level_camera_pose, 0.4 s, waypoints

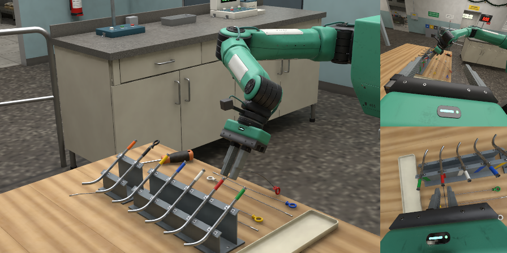R 83 539 1134, -41 84 -37, -67 0 74, 18. L 401 368 969, -75 7 66, 66 3 75, 110. Camera 1492, -1 35 94, 100 2 0
R521635533459584463433500574018 L600592492425507566566503575110

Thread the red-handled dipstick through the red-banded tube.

R526636538450575457434499575014 L600592492425508566566503575110
